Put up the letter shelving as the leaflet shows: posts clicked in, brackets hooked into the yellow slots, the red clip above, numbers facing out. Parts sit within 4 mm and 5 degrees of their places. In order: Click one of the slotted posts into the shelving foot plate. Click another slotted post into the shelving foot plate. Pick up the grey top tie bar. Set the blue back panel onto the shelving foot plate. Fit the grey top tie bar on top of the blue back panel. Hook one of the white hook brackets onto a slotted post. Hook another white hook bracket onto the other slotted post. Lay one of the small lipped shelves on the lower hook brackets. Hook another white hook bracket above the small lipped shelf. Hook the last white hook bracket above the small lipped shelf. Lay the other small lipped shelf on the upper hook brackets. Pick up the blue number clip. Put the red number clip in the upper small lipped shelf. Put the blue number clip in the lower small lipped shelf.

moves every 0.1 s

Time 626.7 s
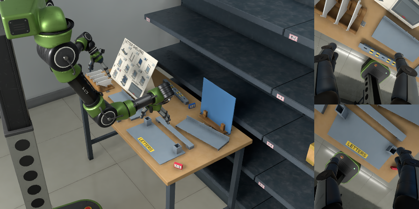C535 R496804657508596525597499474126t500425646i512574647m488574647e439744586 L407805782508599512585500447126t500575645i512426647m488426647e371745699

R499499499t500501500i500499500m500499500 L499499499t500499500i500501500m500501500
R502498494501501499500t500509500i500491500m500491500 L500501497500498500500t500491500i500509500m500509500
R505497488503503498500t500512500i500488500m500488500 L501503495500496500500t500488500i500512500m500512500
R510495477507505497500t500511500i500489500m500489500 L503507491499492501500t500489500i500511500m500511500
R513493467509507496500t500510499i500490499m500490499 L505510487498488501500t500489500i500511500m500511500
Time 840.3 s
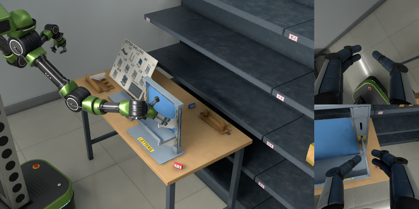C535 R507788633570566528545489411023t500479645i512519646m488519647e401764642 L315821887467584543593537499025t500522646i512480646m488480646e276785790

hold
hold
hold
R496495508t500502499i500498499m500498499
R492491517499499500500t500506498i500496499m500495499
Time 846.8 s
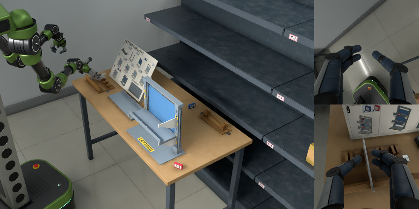C535 R394840833569566529546490412021t500480645i512519647m488519647e346788717 L315821888467584543593537499025t500522646i512480646m488480646e276786790

hold
R503502500
hold
hold
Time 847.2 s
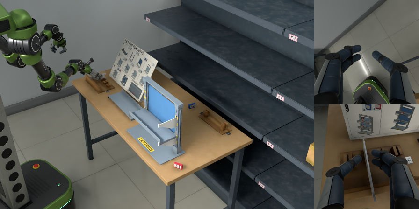C535 R396841833569566529546491412021t500480645i512519647m488519647e347787718 L315821888467584543593537499025t500522646i512480646m488480646e276786790

Rt500504500i500496500m500496500
Ri500495500m500495500
Rt500505500i500495500m500495500
R500499499t500505500i500495500m500495500
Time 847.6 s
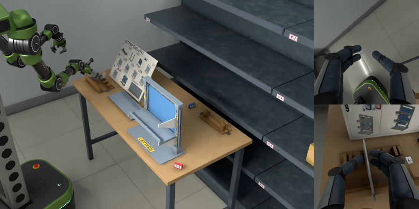C535 R396842833569566529546491412012t500485645i512514647m488514647e347787718 L315821888467584543593537499025t500522646i512480646m488480646e276786790

Rt500505500i500495500m500495500
Rt500505500i500494500m500495500
Rt500505500i500494500m500495500
Rt500505500i500494500m500495500
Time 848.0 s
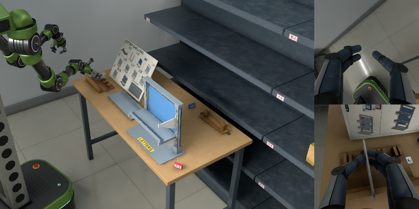C535 R396841833569566529546491412001t500490646i512508647m488509647e347787718 L315821888467584543593537499025t500522646i512480646m488480646e276786790

Rt500501500i500498500m500497500
R500496499t500510495i500492496m500492496
R500491499t500520488i500484491m500484491
R501484499t500527482i500478487m500479487
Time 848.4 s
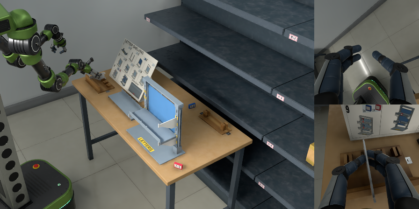C535 R396840834569566529546491412000t500492644i512507646m488507646e347787718 L315821888467584543593537499025t500522646i512480646m488480646e276786790

R501478499t500525484i500479488m500479489
R501475499i500478488m500479489
R500475499
R500481499
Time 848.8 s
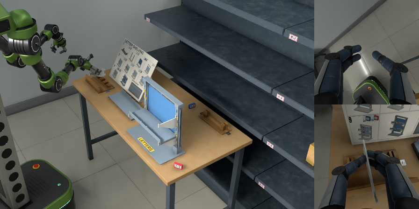C535 R396834834569566529546491412000t500493644i512507646m488507646e346788717 L315821888467584543593537499025t500522646i512480646m488480646e276786790

hold
hold
hold
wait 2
R500496499 L500495499
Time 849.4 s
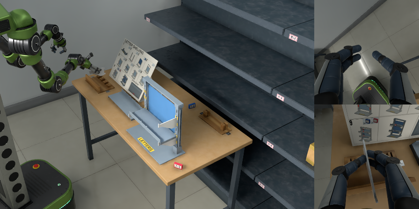C535 R396831834569566529546490412000t500493644i512507646m488507646e346788717 L315821888467584543593537499025t500522646i512480646m488480646e276786790

R500490499e501491502 L500490499e501491501
R500483499e501483502 L500483499e501483501
R500476499e501475502 L500476498e501476501
R500470498e501472502 L500470498e501472501
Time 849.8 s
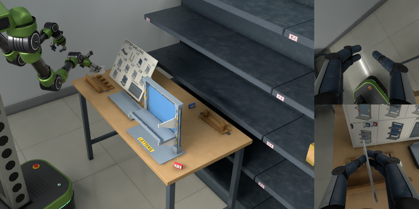C535 R396827834569566529546490412000t500493644i512507646m488507646e346784717 L315817888467584543593537499025t500522646i512480646m488480646e276782790

R500465498e501471502 L500465498e501470502
R500466499e501470502 L500466499e501470502
R500469499e501471502 L500468499e501470502
R500471499e501471502 L500470499e501471502
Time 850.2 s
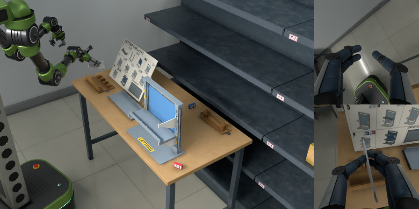C535 R396817834569566529546491412000t500493644i512507646m488507646e346775717 L315807888467584543593537499025t500522646i512480646m488480646e277772790

R500471499e501471502 L500471499e501471501
R500470498e501471501 L500470498e501471501
R500471498e501471502 L500472498e501471501
R500472498e501471502 L500472498e501471501
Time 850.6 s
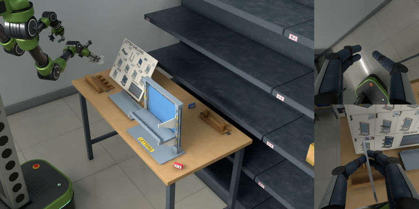C535 R396808834569566529546491412000t500493644i512507646m488507646e346766717 L315798888467584543593537499025t500522646i512480646m488480646e277763790

R500472499e501471502 L500472499e501471501
R500470499e501471502 L500470499e501471502
R500471499e501471502 L500471499e501471501
R500471498e501471502 L500471498e501471501
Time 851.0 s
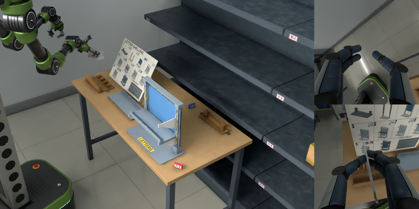C535 R396799834569566529546491412000t500493644i512507646m488507646e346757717 L315789888467584543593537499025t500522646i512480646m488480646e277754790

R500471498e501471502 L500471498e501471501
R500472498e501471502 L500471498e501471501
R500474498t500524486m500478488e501471502 L500473498e501471501
R500478499e501471502 L500478499e500472500
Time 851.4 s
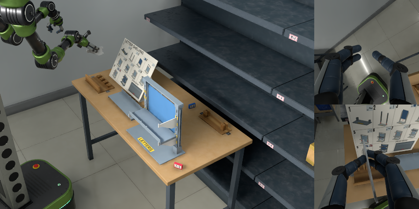C535 R396790834569566529546490412000t500493644i512507646m488507646e346748717 L315780888467584543593537499025t500522646i512480646m488480646e277745790

R500485499e501479502 L499485499e500480500
hold
hold
hold
